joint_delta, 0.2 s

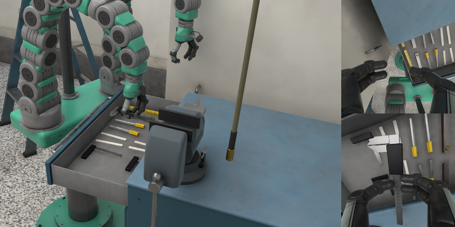R joints -11 3 -2 24 5 24 -89, 498 -105 145, 0 1 -100, -15 99 1, 10, tips 0 -15 130, 12 12 131, -12 12 130. L joints -1 1 0 21 1 31 89, 460 202 260, 1 0 -100, -3 -100 0, 42, tips 0 30 130, 12 -29 131, -12 -29 131. Camera 1395 -989 917, -54 66 -52, 75 66 6

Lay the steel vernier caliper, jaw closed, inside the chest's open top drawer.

R544500528502435499420490t500511493i500491495m500492495 L500500499500500500500501t500500500i500500500m500500500
